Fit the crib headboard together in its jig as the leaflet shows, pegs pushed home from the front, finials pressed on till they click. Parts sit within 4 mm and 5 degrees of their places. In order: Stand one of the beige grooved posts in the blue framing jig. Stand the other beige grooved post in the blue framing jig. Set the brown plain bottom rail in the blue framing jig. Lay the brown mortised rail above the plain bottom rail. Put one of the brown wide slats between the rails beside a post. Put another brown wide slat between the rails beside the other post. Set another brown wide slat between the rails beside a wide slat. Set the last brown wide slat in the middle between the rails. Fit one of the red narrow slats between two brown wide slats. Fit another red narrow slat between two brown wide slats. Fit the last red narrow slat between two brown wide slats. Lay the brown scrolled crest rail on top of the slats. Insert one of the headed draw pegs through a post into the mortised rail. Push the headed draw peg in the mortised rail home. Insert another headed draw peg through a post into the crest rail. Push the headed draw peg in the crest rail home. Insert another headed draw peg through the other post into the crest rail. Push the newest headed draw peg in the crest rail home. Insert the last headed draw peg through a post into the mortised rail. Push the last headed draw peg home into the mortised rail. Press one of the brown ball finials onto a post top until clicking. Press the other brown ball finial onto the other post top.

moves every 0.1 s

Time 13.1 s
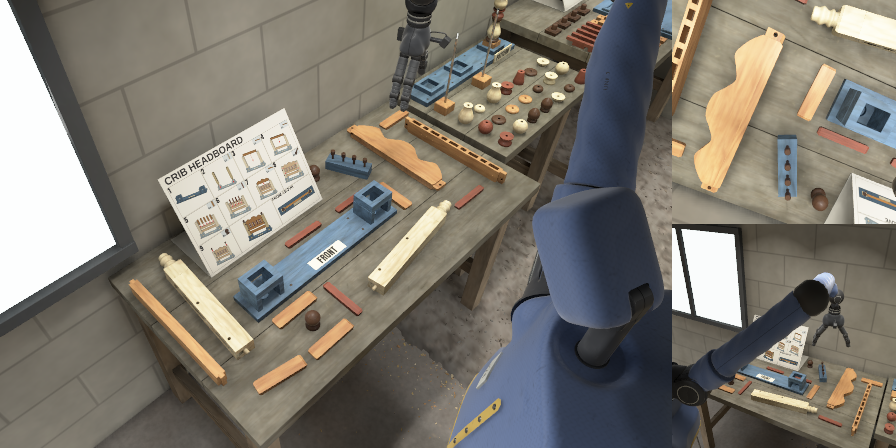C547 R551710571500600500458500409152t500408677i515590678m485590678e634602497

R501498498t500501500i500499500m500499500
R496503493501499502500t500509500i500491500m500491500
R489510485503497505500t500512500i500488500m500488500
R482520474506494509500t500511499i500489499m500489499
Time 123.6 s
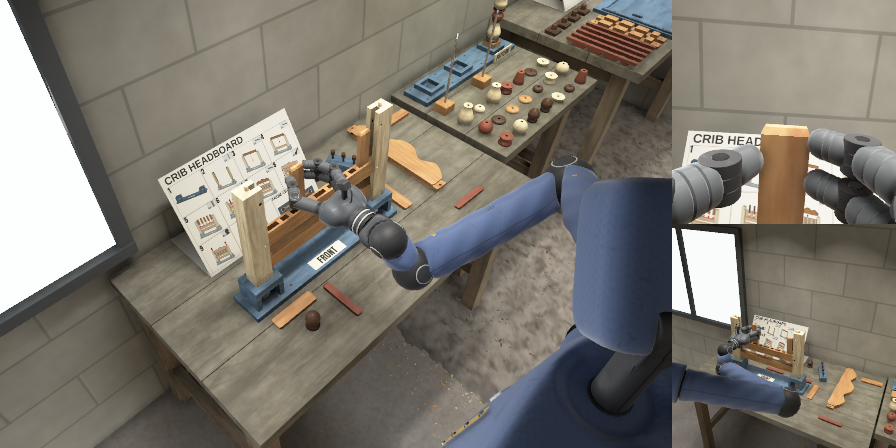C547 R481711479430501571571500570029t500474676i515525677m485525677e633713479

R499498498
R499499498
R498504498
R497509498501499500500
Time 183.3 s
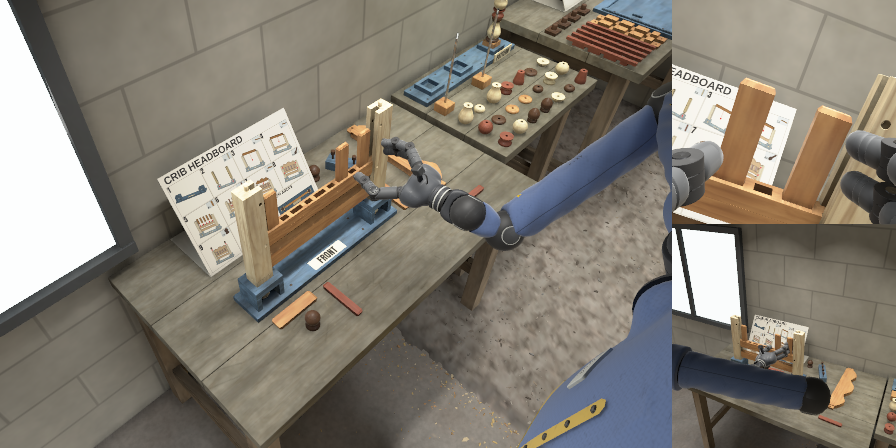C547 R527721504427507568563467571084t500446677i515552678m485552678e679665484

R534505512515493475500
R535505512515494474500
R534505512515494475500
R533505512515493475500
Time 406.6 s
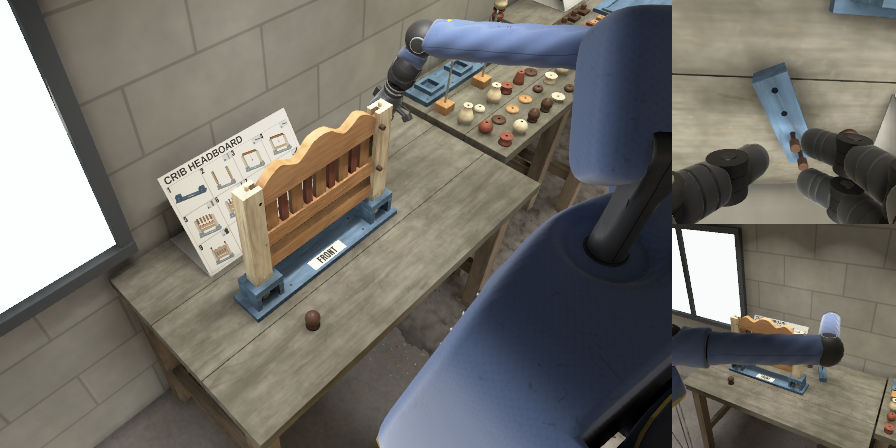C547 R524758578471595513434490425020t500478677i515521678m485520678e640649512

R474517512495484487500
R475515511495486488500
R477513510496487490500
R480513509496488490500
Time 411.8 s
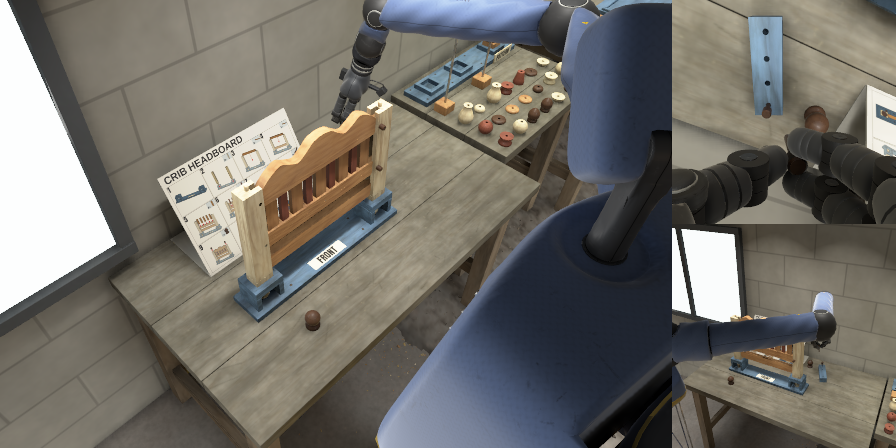C547 R507739576474596513458502409000t500491677i515512678m485510678e624637515

R500439472512505518500e570495488
R499437471513505519500e566496485
R497437471513504519500e560497483
R498438471513505519500e553500483
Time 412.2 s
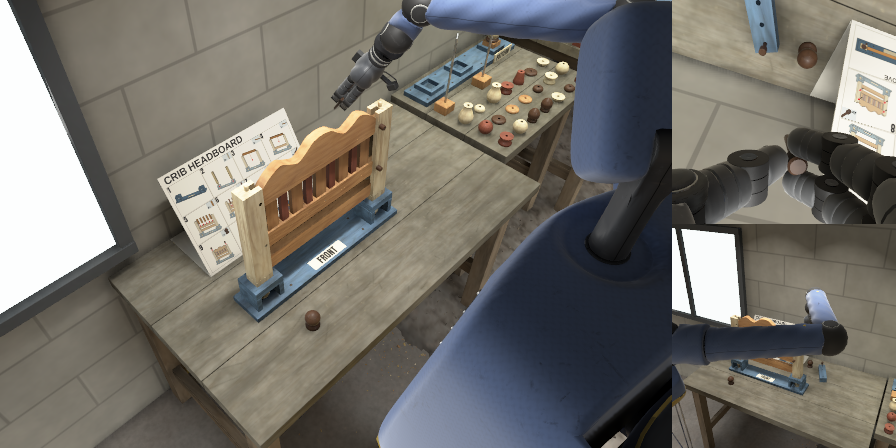C547 R506714565453582533450506413000t500492677i515512678m485510678e651634510

R497437472513505519500e547502483
R498440472513505518500e542505483
R498442474513504518500e537502485
R498450477511504515500e528502487
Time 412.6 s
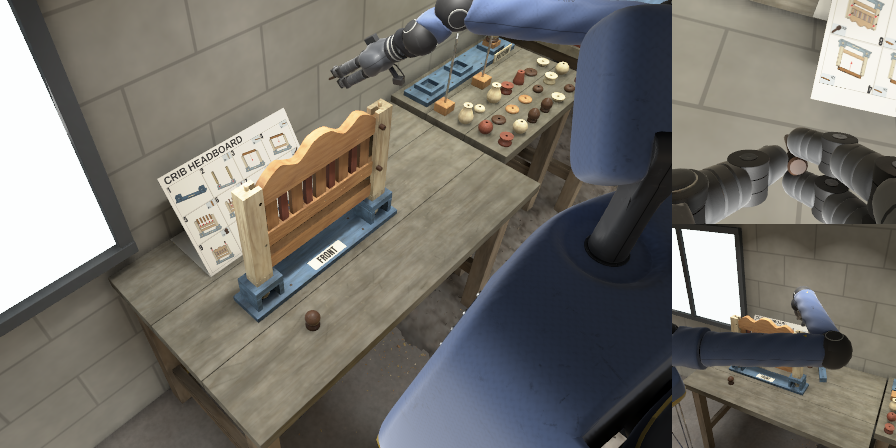C547 R505688555438560550442508419000t500492677i515512678m485510678e668633504

R498464483508502511500
R497476490505501508500
R499489495
hold
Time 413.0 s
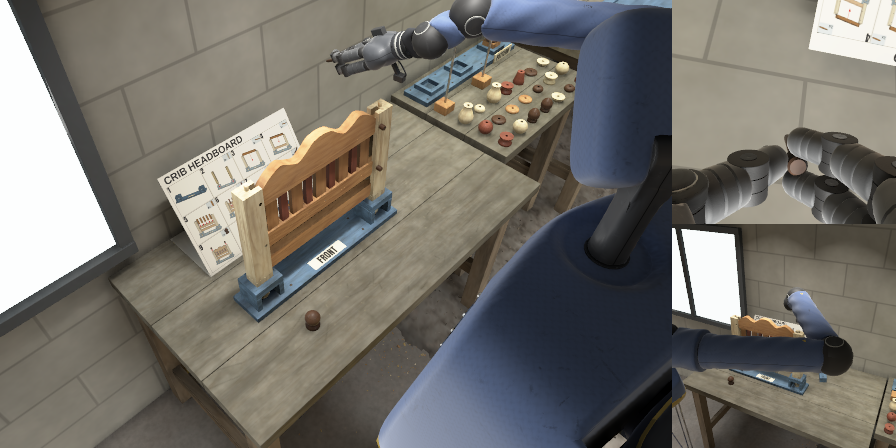C547 R505677551433549556439507421000t500492677i515512678m485510678e673634501

R500499498501500500500
R499499498
hold
B498502500
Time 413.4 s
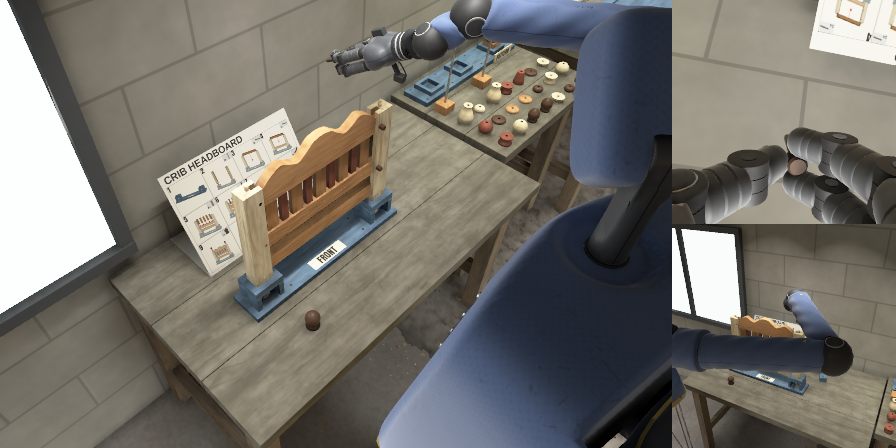C547 R505678551433548557439508421000t500492677i515512678m485510678e673635501

B491507500
B480515501
B469523501
B460530501
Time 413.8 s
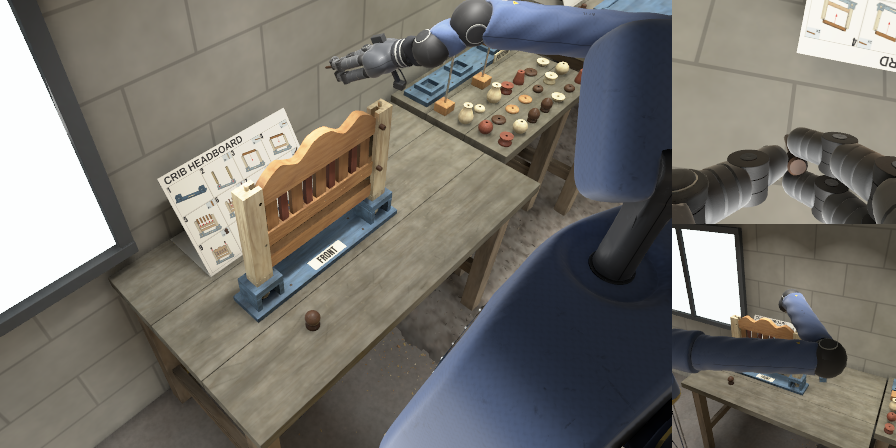C547 R504678542433548556439507421000t500492677i515512678m485510678e673634492

B454535500
B449538500
B448538501
B450537501
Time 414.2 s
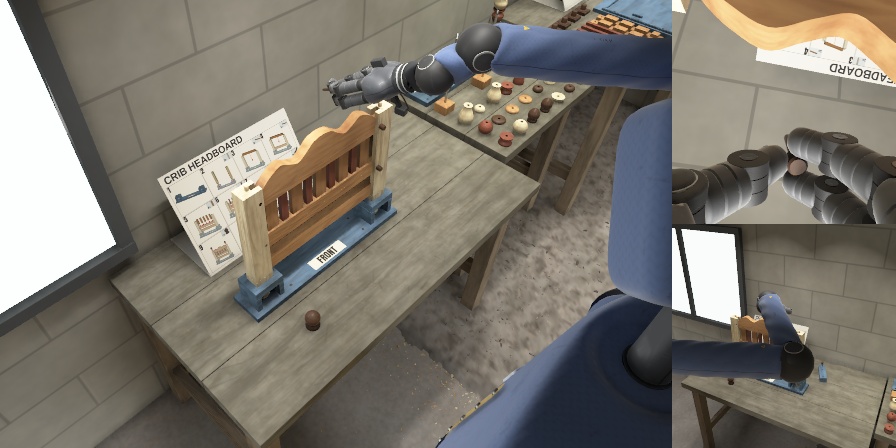C547 R503677515433548556439508421000t500492677i515512678m485510678e672634467

B456533501
B463528500
B473520500
B484512500
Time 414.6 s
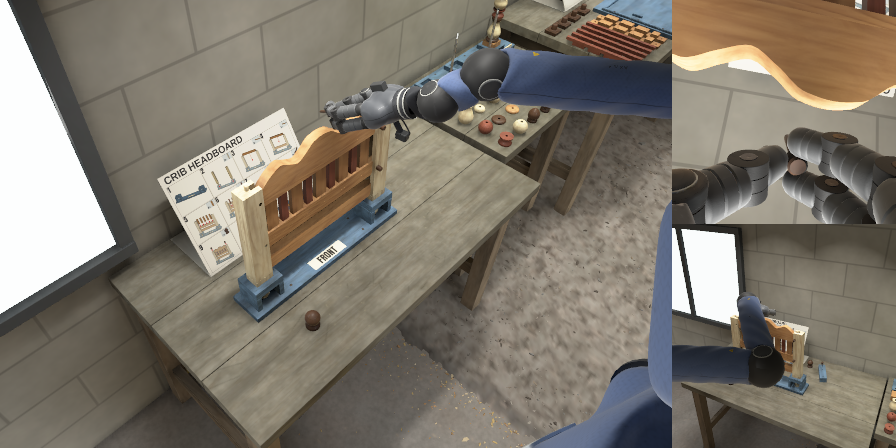C547 R502677496433548556439508421000t500492677i515512678m485510678e671635448

hold
hold
hold
hold
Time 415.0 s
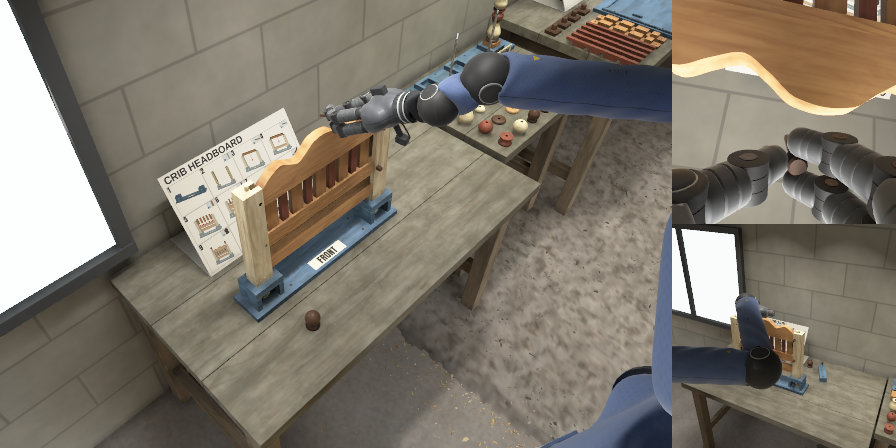C547 R502679495433548556439507421000t500492677i515512678m485510678e671635446

hold
R503500486501500502500
R507506477503500504500
R512511465504501505500
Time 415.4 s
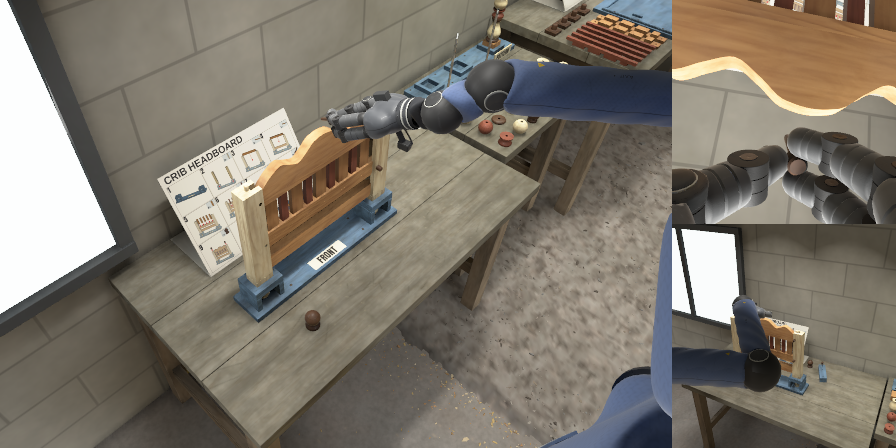C547 R503679490432546557439507421000t500492677i515512678m485510678e674637445

R512513456505501507500
R506517451506501508500e521522488
R499520451506500509500e516526491
R491520457506500509500e504529496
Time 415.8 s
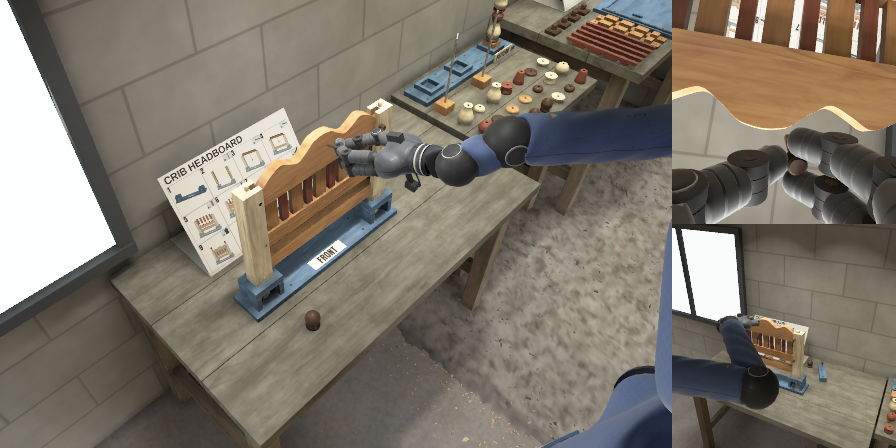C547 R506685472428534561437506422000t500492677i515512678m485510678e680645441

R487520465505500508500e495535500
R483518471505500508500e486539504
R481518473505500508500
R479517475505501507500
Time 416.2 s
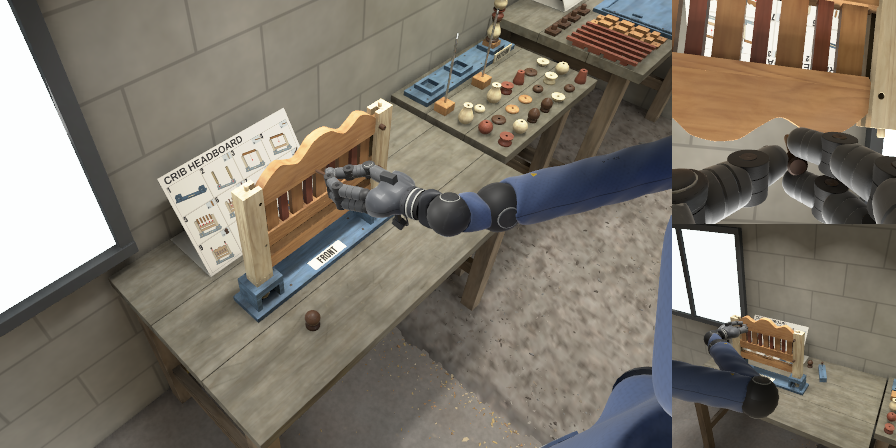C547 R500693459426523563436504423000t500492677i515512678m485510678e674659443

R476519475505501507500
R474520476505501508500
R471523475506501508500e448566501
R467525473506502509500e441570497
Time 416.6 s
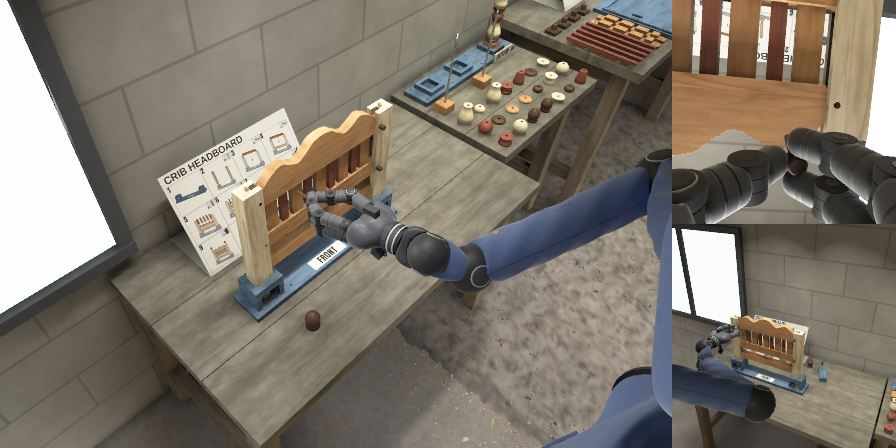C547 R491702449424512564436502423000t500492677i515512678m485510678e656683445

R466524475506502508500e444565492
R470520482505502507500e455551490
R477512491504501505500e470530493
R483505500e483511499
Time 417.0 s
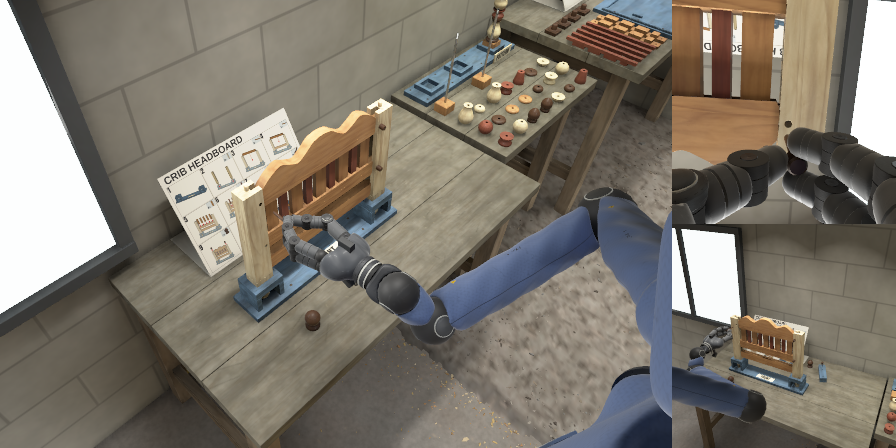C547 R479710442425501566434500425000t500492677i515512678m485510678e638703442

R489500505e492499502
R494498503
hold
hold
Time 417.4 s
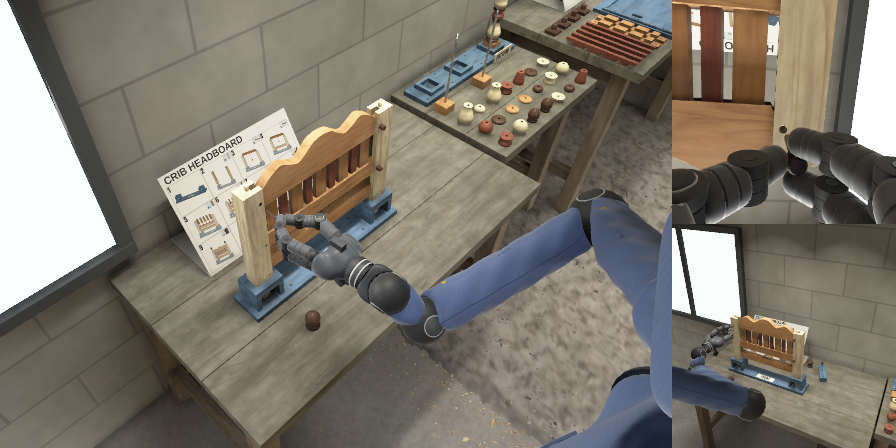C547 R476710443425500566434500425000t500492677i515512678m485510678e635703442

hold
hold
hold
R500498499
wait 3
R500499499502500498500
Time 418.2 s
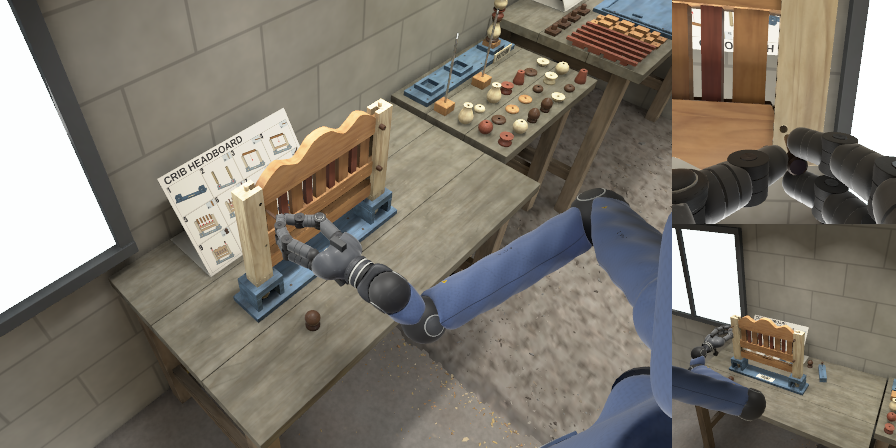C547 R476710444425500566434500425000t500492677i515512678m485510678e635703442

R499498499504500496500
R499498499506500495500
R499498499506500495500
R499498500506499494500
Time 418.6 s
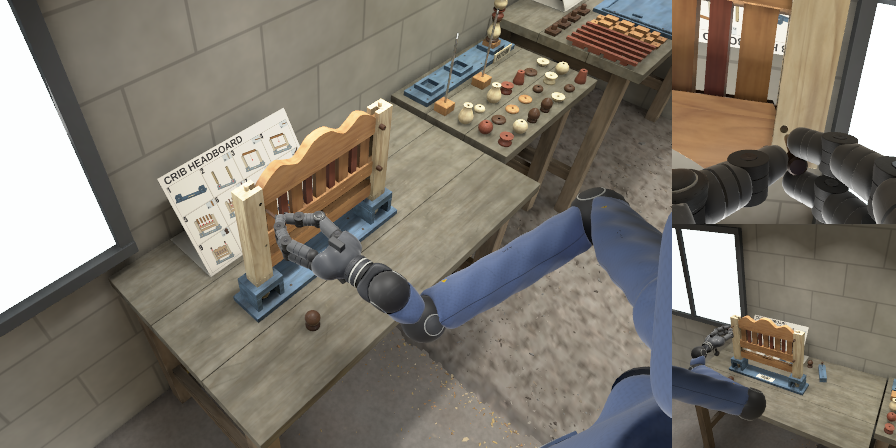C547 R476710444425500566435510425000t500492677i515512678m485510678e635703443

R499498500505499494500
R499498500505500494500
R499498499505500494500e501492504
R498497499506499494500
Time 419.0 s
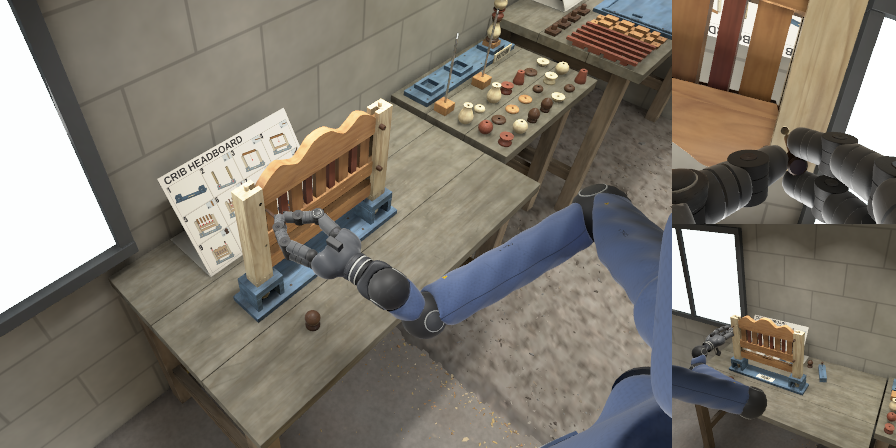C547 R475710444424502565436521426000t500492677i515512678m485510678e635700444

R499497499506499494500
R499498499506499494500
R499498499505500494500
R499498499505500494500
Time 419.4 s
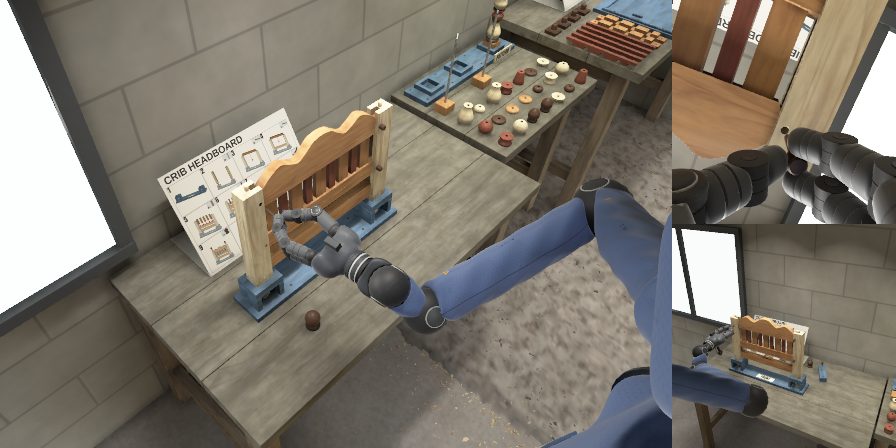C547 R475710445424503565440533427000t500492677i515512678m485510678e636698445

R499498499506499495500
R499498500506499495500
R499498500505499494500
R499498499505500494500e501491504
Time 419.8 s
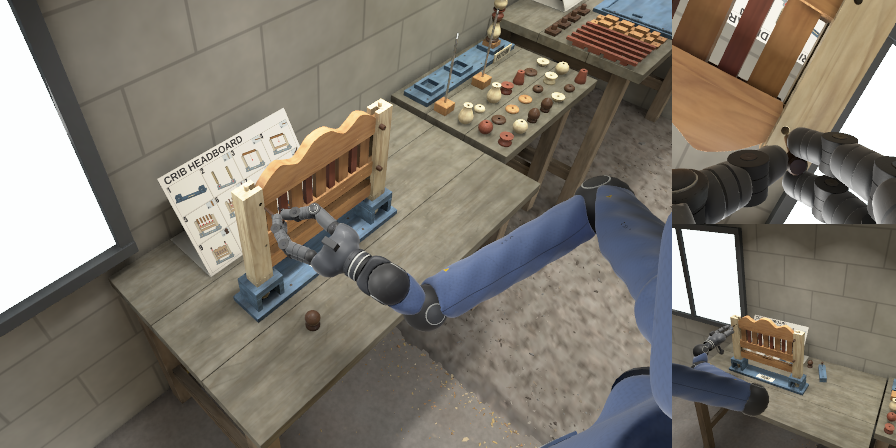C547 R475709445423504564443543430000t500492677i515512678m485510678e636697445

R499499499506500494500
R498498499506500494500
R499497500506499494500
R499497499505499494500
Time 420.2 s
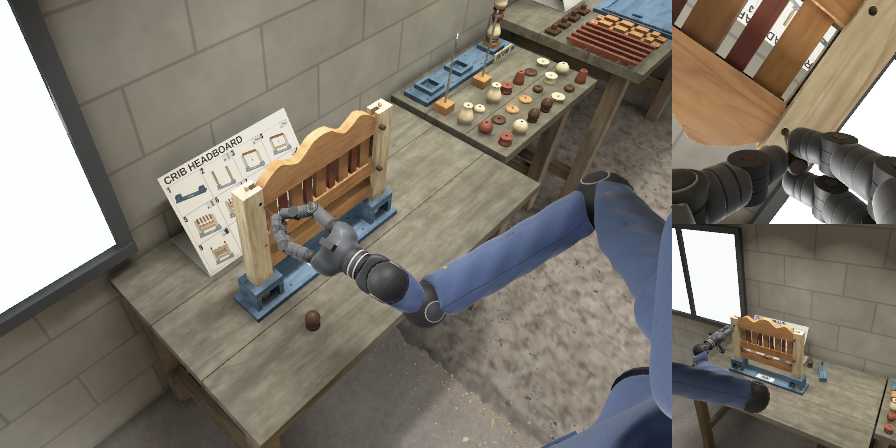C547 R474709446423505564448553434000t500492677i515512678m485510678e635695446

R499498499505499494500
R499498499506500494500
R499499500506500494500
R499499499505499495500
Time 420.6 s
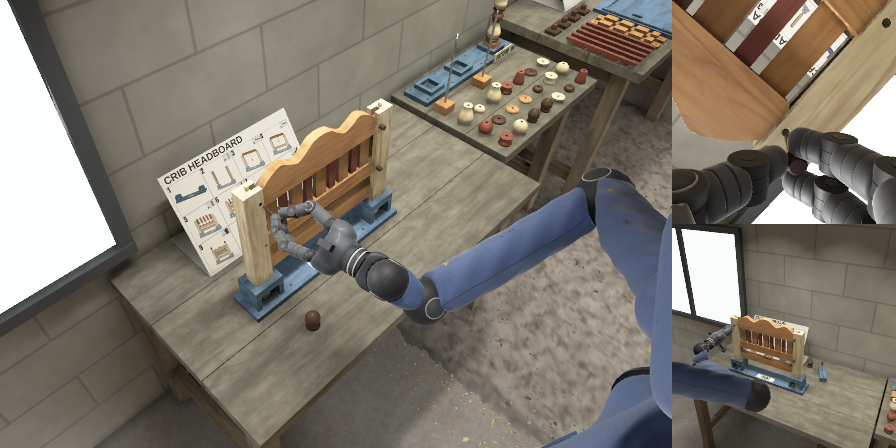C547 R474709446423506564453563438000t500492677i515512678m485510678e635693447

R499498500505499495500
R498498500505500495500
R497498501504500496500e499492503
hold
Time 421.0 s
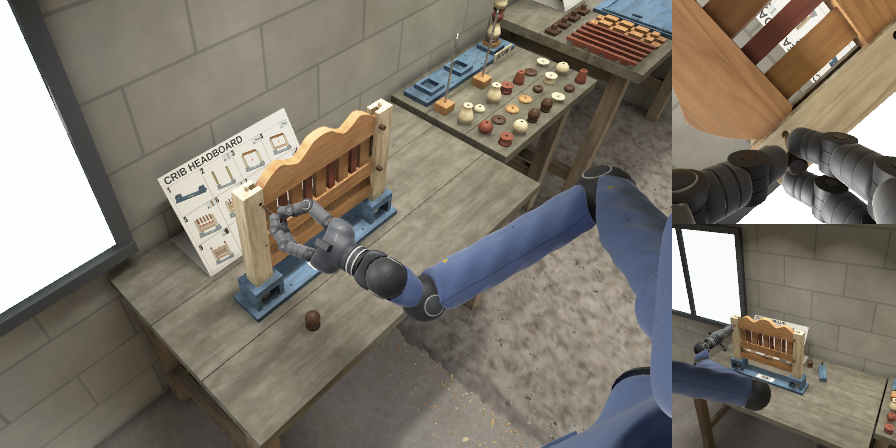C547 R473709447423507564458570442000t500492677i515512678m485510678e635691448

R499498499
hold
hold
R498499500
R496499502
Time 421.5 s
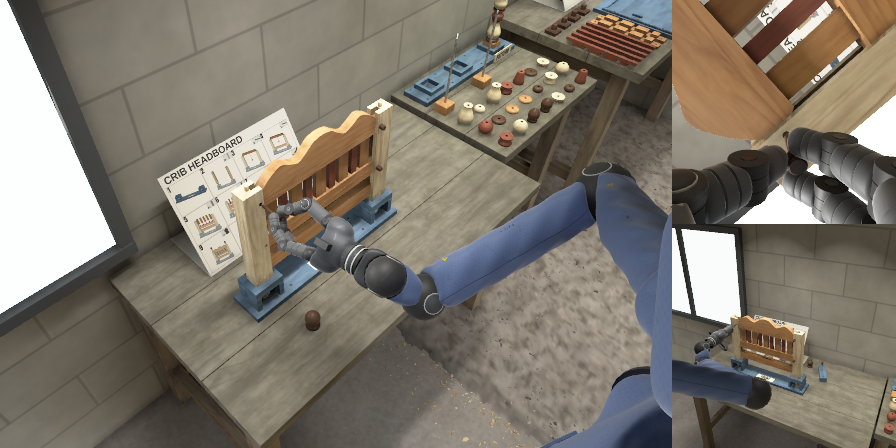C547 R473709447423507564458570442000t500492677i515512678m485510678e635691448

R495499503
R496498502
R497498500
R499498499
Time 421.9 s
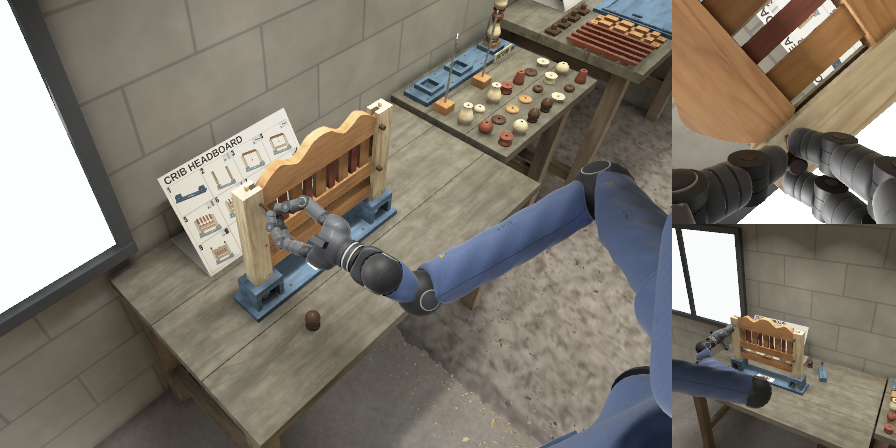C547 R471709449423507564458570442000t500492677i515512678m485510678e634690448

hold
hold
R497499501500500499500
R493499504499501499500
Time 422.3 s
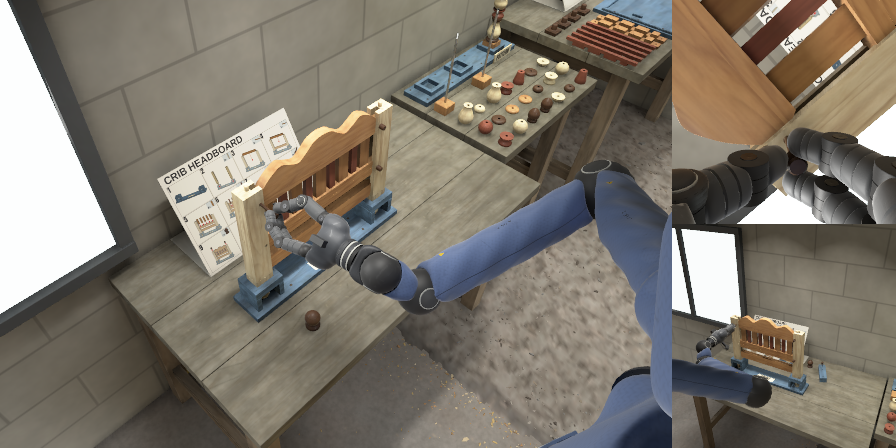C547 R471709450423507564458570442000t500492677i515512678m485510678e634690449

R491499506
R491499507
R492499507
R492499506500500499500e498493503
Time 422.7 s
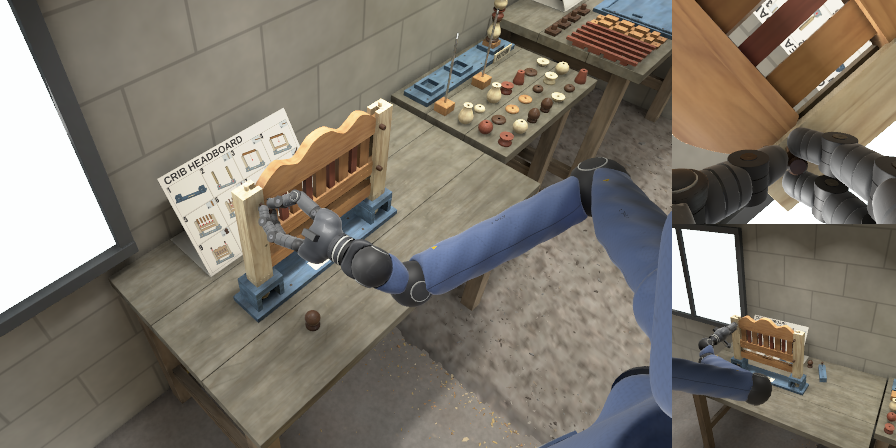C547 R467709453424508565458570442000t500492677i515512678m485510678e632689449

R495498503e499493503
Re501494502
hold
hold
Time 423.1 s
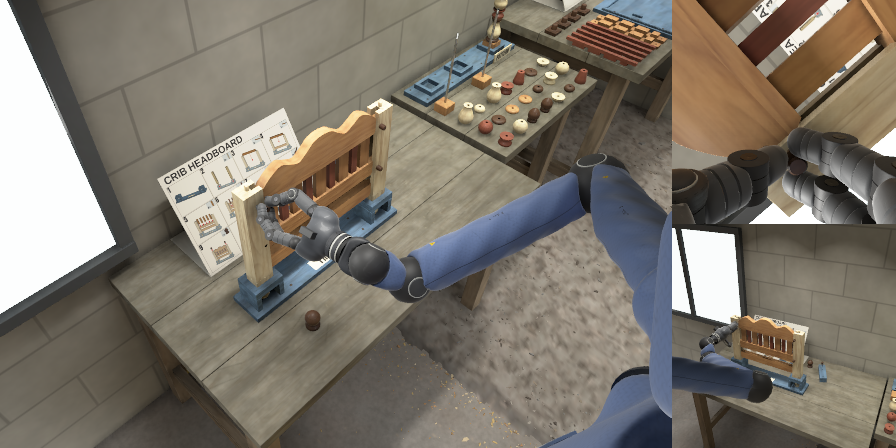C547 R466709454424509565459570442000t500492677i515512678m485510678e631687450

Ri500497499
Rt500500499i500499500m500500499
R500499498t500493500i500504500m500505500
Rt500488500i500508500m500509500
Rt500488500i500509500m500510500
